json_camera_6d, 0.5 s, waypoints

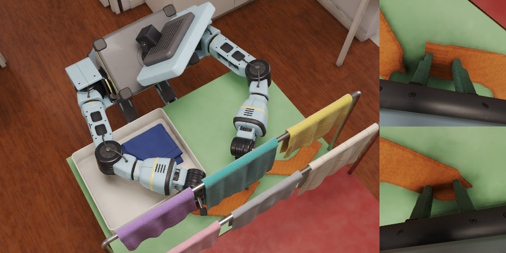R 28 296 1639, 6 53 85, -85 47 -23, 36. L 232 218 1670, 21 69 69, -66 63 -42, 35. Base. Camera 2372, -4 -49 -87
{"right": {"position": [0.028, 0.296, 1.639], "rotation": [0.524, 0.707, -0.475, -0.850, 0.472, -0.234], "gripper": 0.036}, "left": {"position": [0.232, 0.218, 1.670], "rotation": [0.720, 0.369, -0.588, -0.660, 0.626, -0.415], "gripper": 0.035}, "base": [0.000, 0.000, 0.000]}

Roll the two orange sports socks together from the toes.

{"right": {"position": [0.031, 0.297, 1.642], "rotation": [0.524, 0.708, -0.474, -0.850, 0.472, -0.234], "gripper": 0.025}, "left": {"position": [0.231, 0.221, 1.672], "rotation": [0.723, 0.369, -0.584, -0.658, 0.623, -0.422], "gripper": 0.027}, "base": [0.000, 0.000, 0.000]}
